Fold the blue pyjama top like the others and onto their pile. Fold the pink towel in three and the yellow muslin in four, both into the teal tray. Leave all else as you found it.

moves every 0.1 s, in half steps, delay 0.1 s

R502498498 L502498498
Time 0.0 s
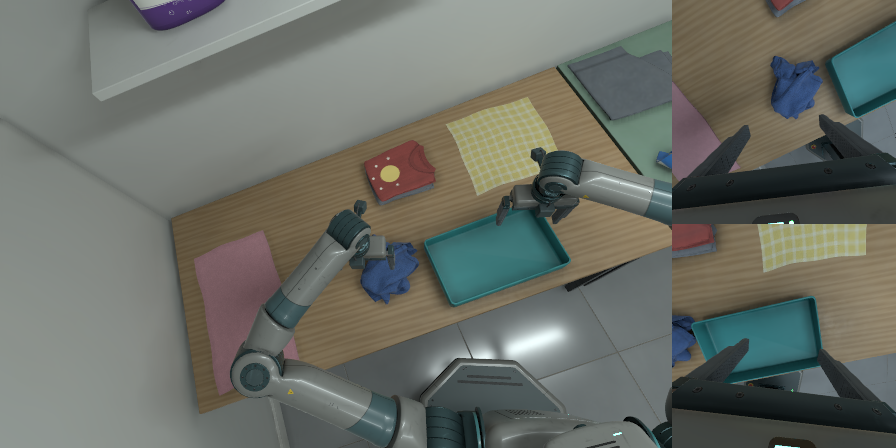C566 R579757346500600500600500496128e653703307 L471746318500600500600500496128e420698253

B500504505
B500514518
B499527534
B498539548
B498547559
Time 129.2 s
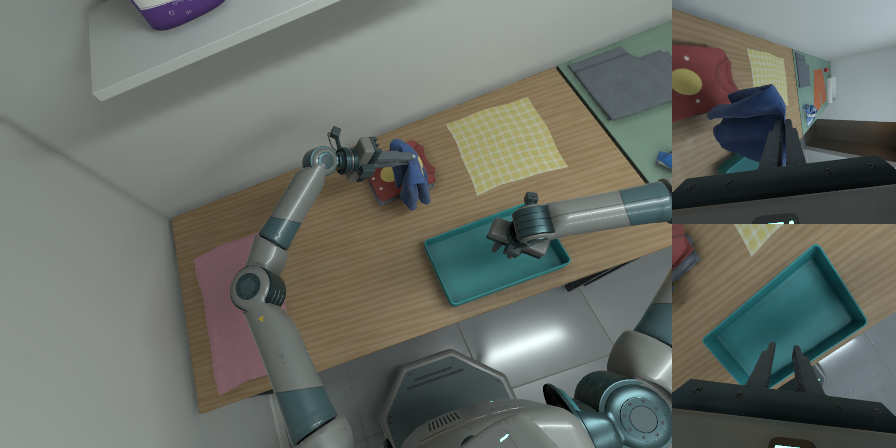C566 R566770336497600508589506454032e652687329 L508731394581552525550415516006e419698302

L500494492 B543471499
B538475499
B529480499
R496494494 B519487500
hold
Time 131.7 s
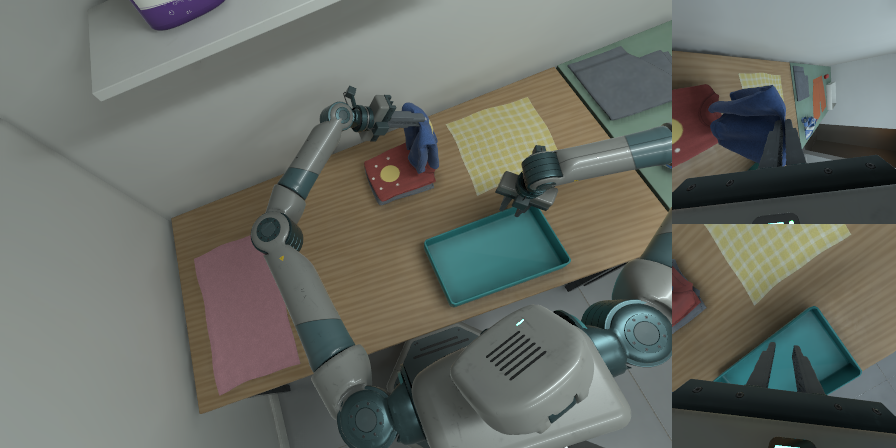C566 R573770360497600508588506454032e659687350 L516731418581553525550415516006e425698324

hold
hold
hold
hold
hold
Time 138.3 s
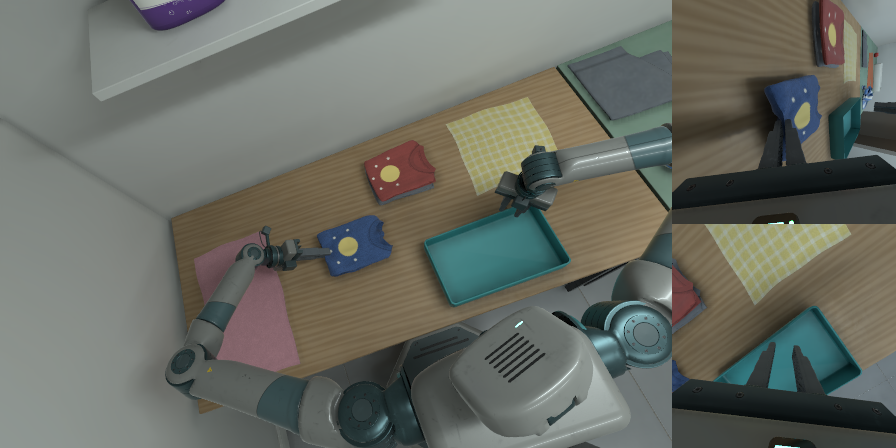C566 R573770360497600508588506454032e659687350 L433794343571567522564426520006e374715250

L460526485
L466522487
L476514491
L488506494
hold
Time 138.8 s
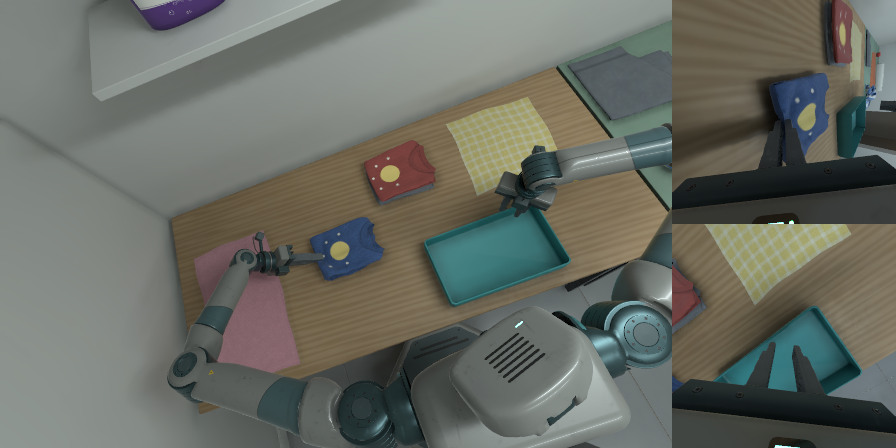C566 R573770360497600508588506454032e659687350 L427798341571567522564426520006e374717249

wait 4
L502498500
hold
L504498500
hold
L502498500
hold
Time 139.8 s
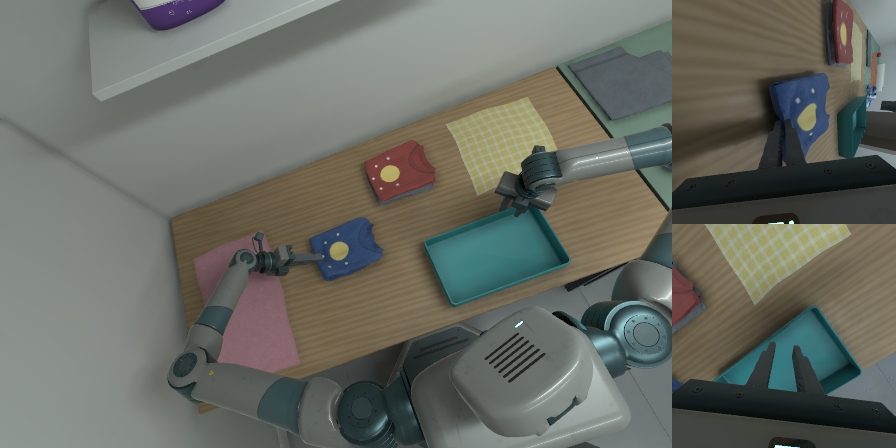C566 R573770360497600508589506454032e659687350 L427798341571567522564426520006e374717249

hold
R468498489502494498500 L504494500500500500507
R437496480502488496500 L508490500500500500520
R409494471502482496500 L510488502
R397494469502480496500e378486571 L506486500
R395496467502480496500e370484566 L490478494
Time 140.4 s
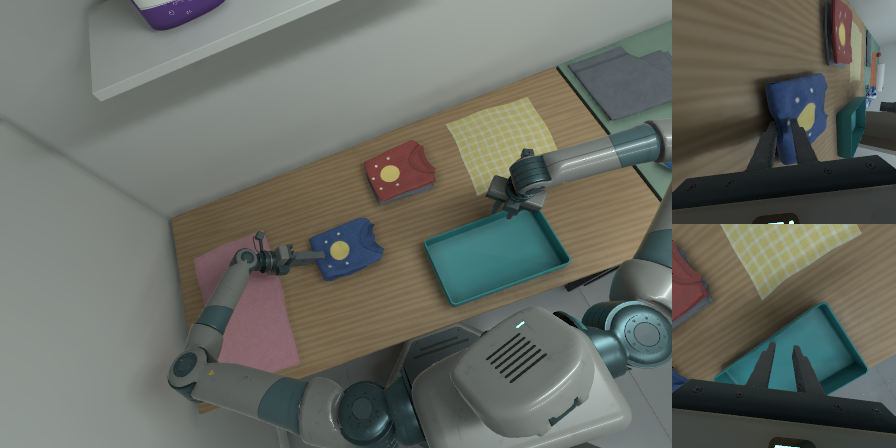C566 R563769357499600509591505460032e645686359 L428797341571567522564426520026e374716249

R397496469502480496503 L470468487e494480488
R399496469504480496500 L454462483e493476480
R399496471504478496500 L452460485500500502503
R399496471504478496500 L472462503498500510500
R401498471502478496500 L499462528493500518500
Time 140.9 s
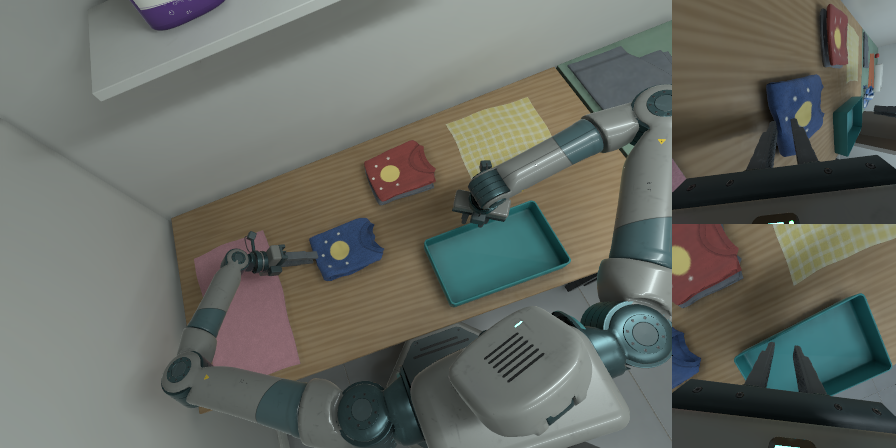C566 R542769352501599511596502473035e618683370 L421791339570567522564426520029e373712245

R401498473502480496500 L521460547489502526500
R403500473502480496500 L530460557487502530503
R403498475502480496500e374496508 L534458559487500532500
R403498475504480496500e376490502 L536462557489500532500
R405498475504480494500 L549472551489500532500
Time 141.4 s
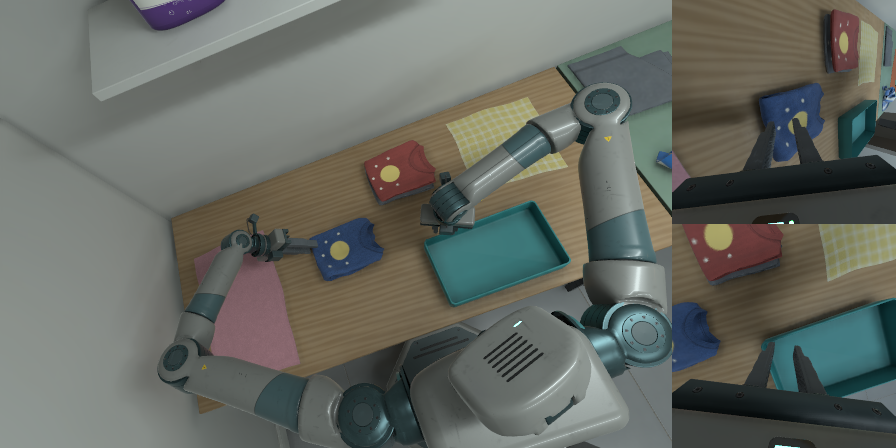C566 R522769347503599513599499487035e593682373 L425784349558580517576440525032e374705258

R405502475504480492500 L561486546489500530503
R407506477502480492500 L575494542489502530500e535468601
R407510477502480492503 L579500540489502530500e541464605
R407514479502480492500 L583500540489502528500
R407518479504480492500 L581502538489500528503
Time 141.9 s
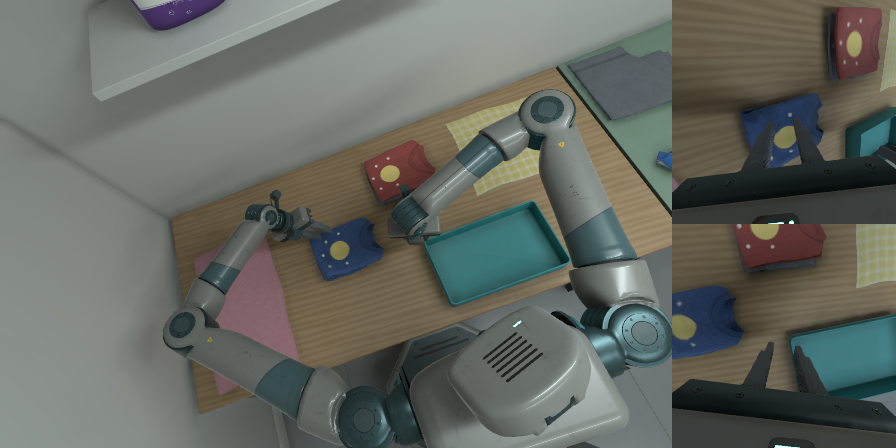C566 R503770343507599515600493501038e568683371 L437782358540591510587459528035e381698277

R406520481504480490500 L581502538489500528500
R408524481504482490500 L577502536489500528500
R408526481504482490500 L557500526491500520500
R410528483504482492500 L534498515
R410530483504480492500
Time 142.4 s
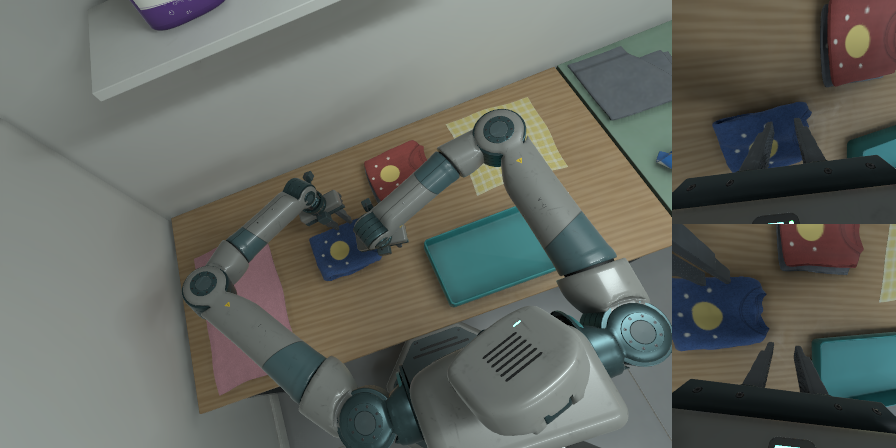C566 R484775340512598518598485513038e546686364 L451783365524597503592476530038e392694294

R408534483504480492500
R410536485504480492500
R416534488504482492500
R440524492502486494500
R468512495
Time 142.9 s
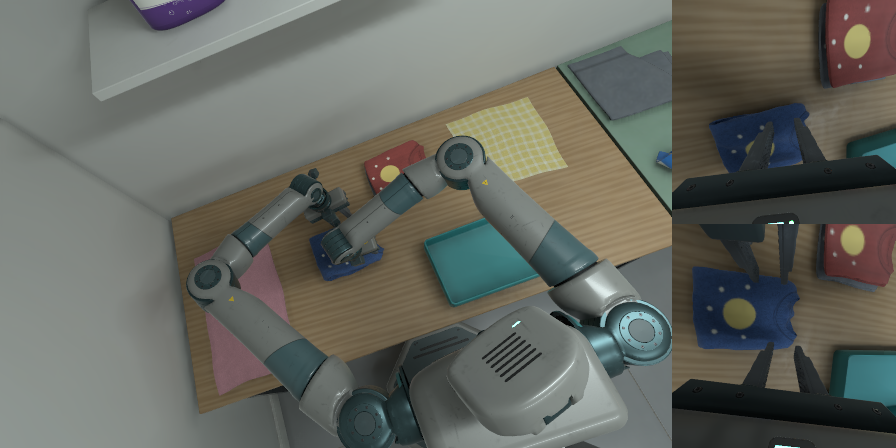C566 R466782337516596522594478525038e529692354 L452783365523597502592477530038e392694295

hold
hold
hold
hold
hold
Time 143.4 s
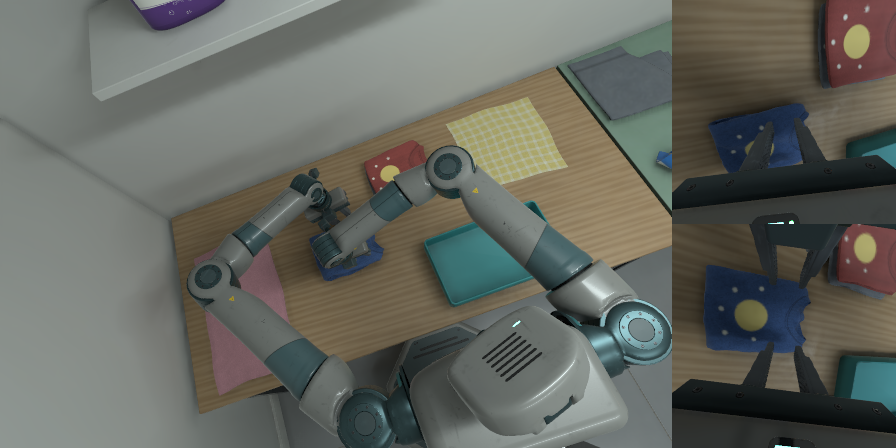C566 R463783337517596523593477528038e527693353 L452783365523597502592477530038e392694295

hold
R504498500
R506498500
hold
hold
hold
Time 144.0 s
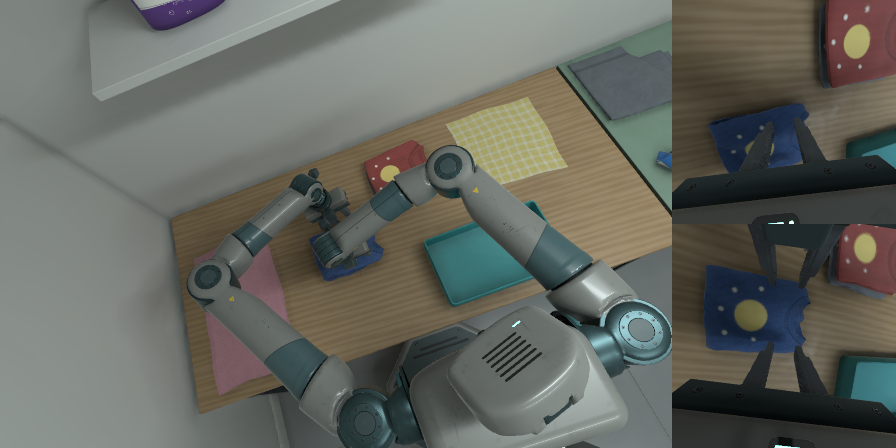C566 R464783337516596523593477528038e528693353 L452783365524597502592477530038e392694295

B500501500
B500508500
B500521500
B500535500
B500545500
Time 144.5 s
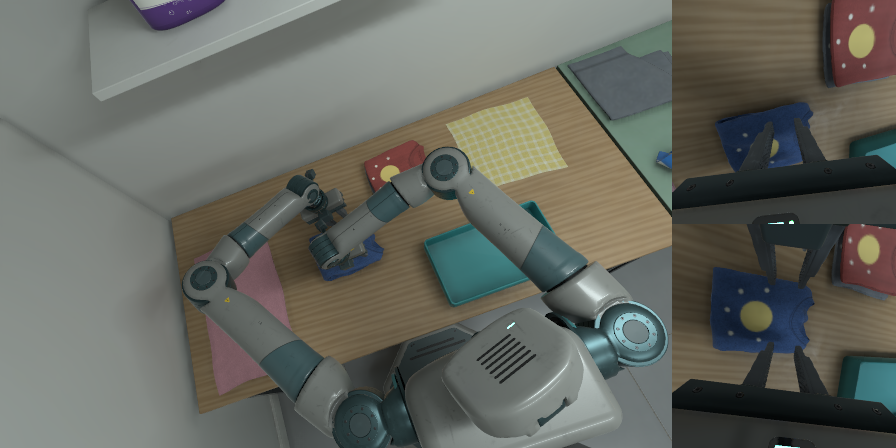C566 R457783335516596523594478528038e519693350 L445782363523597502593478530038e384694292

B501551500
B501552500
B500548500
B500539500
B500526500
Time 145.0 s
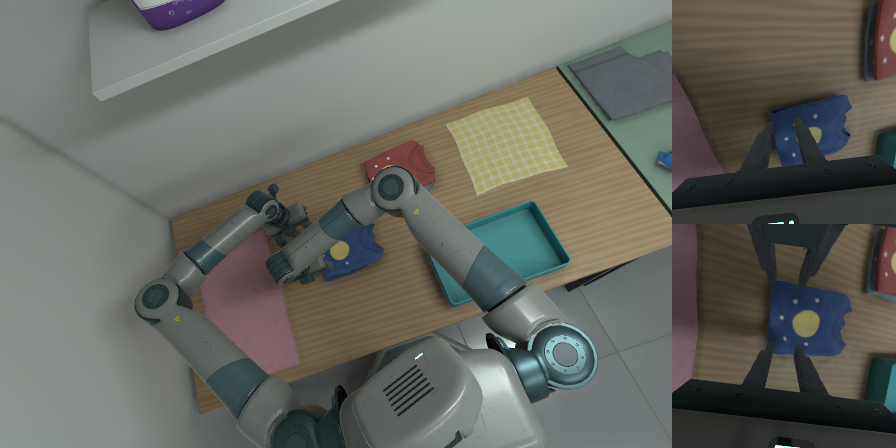C566 R430783326517596523593477528038e495693343 L418783355524597502592477530038e359694285

B500512500
hold
hold
hold
hold
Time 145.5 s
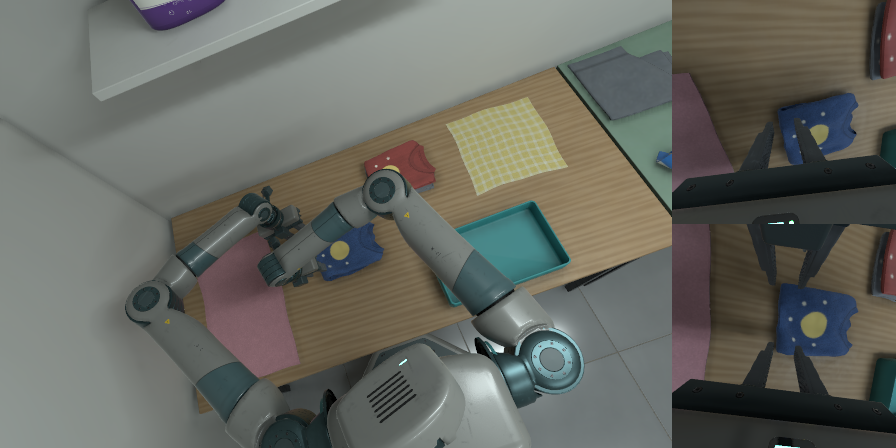C566 R429783326516596523593478528038e492693342 L417783354523597502593477530038e357694284

hold
hold
hold
hold
hold
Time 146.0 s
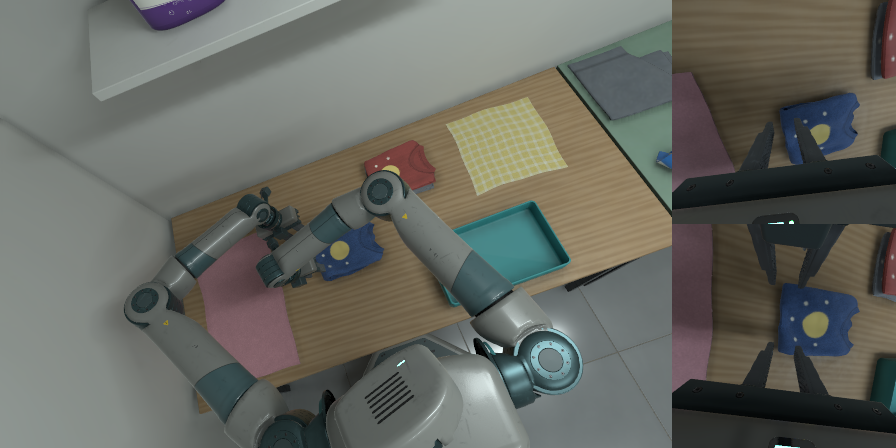C566 R428783326517596523593477528038e492693342 L416783354524597502592477530038e356694284

hold
hold
R510520498 L512522498
R518544497 L522546499
R520560497 L524562499
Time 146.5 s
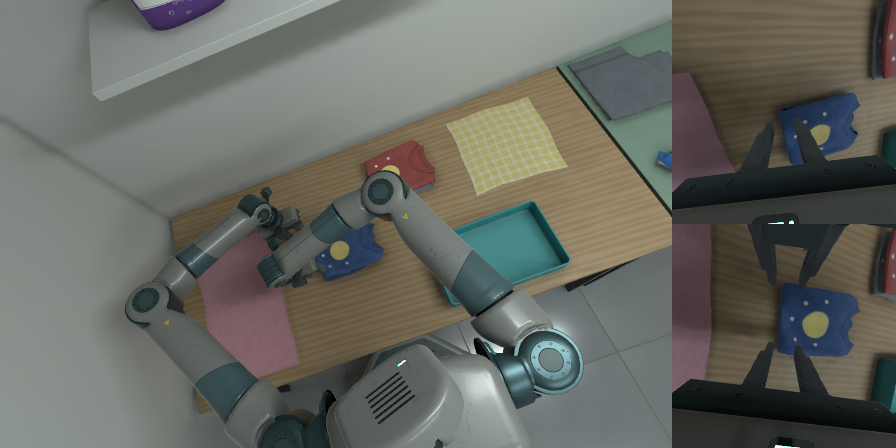C566 R429786326517596523593477528038e492694342 L417786354524597502592477530038e357695284

R516562496500500502500 L520564499
R512556498 L514558498
R506550498 L508552498
R504544498 L504546496
R504540498500500500494 L504540498500502502494e512520512
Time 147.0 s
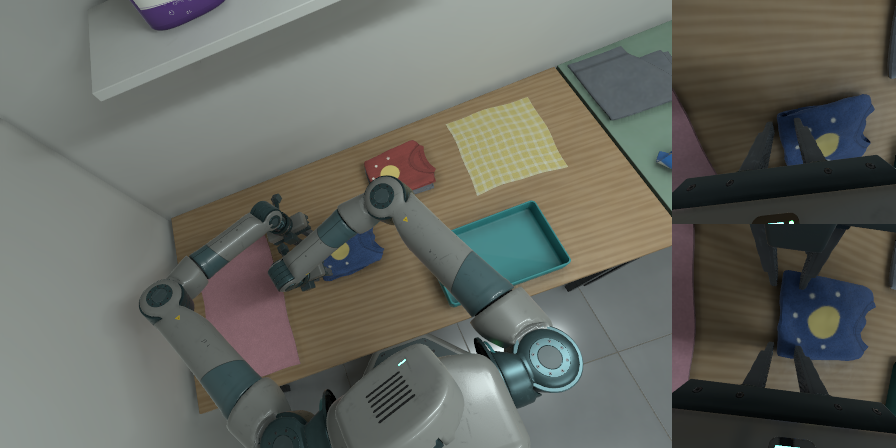C566 R431797325516596523593478528038e492702342 L420797354524597502592477530038e359702287

R504526498 L506526498
R506512500500500500495 L508512500500500500493
R508502500 L508502502500500500500
R510500500500500500495 L508498500500500500495
R510498502 L510498500
